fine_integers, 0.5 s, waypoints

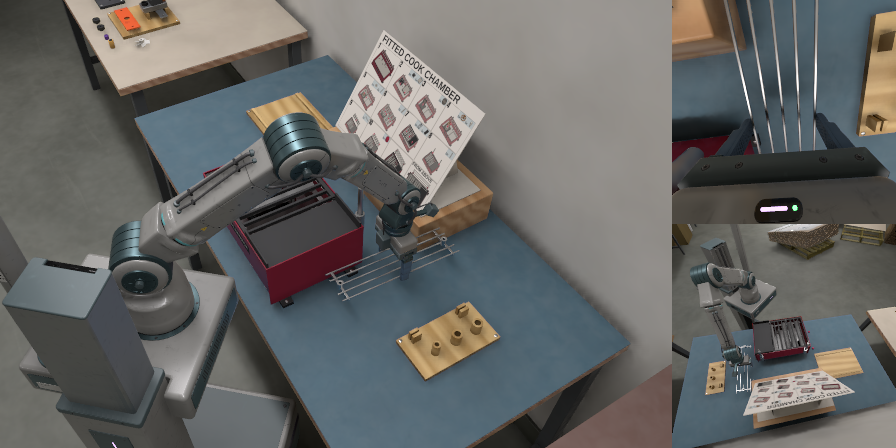R 353 -457 82, 0 0 -100, -78 -63 1, 89. Base. Camera -607 -519 1252, 66 14 -74, 20 -98 0
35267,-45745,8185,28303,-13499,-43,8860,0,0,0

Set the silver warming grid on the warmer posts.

37045,-43855,25671,29733,-10001,-68,7847,0,0,0
